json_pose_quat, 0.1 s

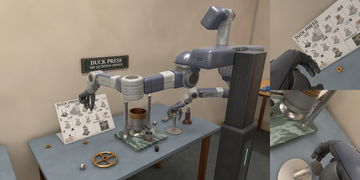R 389 -114 113, 0 1 -100, 87 50 0, 50, tips 15 14 124, 24 79 125, 7 79 125, -10 40 66, -22 39 60. L 531 504 294, 0 1 -100, -100 -5 0, 23, tips 15 -28 124, 24 -66 125, 7 -66 125, -10 -40 66, -22 -39 59. Base. Camera -512 1008 740, 74 -61 -28, -63 -78 2
{"right": {"position": [0.389, -0.114, 0.113], "rotation": [0.003, -0.501, -0.865, -0.003], "gripper": 0.050, "thumb": [0.015, 0.014, 0.124], "index": [0.024, 0.079, 0.125], "middle": [0.007, 0.079, 0.125], "ring": [-0.010, 0.040, 0.066], "little": [-0.022, 0.039, 0.060]}, "left": {"position": [0.531, 0.504, 0.294], "rotation": [0.001, -0.726, 0.687, 0.003], "gripper": 0.023, "thumb": [0.015, -0.028, 0.124], "index": [0.024, -0.066, 0.125], "middle": [0.007, -0.066, 0.125], "ring": [-0.010, -0.040, 0.066], "little": [-0.022, -0.039, 0.059]}, "base": [0.000, 0.000, 0.000]}

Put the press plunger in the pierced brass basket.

{"right": {"position": [0.389, -0.114, 0.107], "little": [-0.021, 0.039, 0.060]}, "left": {"thumb": [0.015, -0.027, 0.124], "ring": [-0.010, -0.040, 0.065], "little": [-0.021, -0.039, 0.059]}}
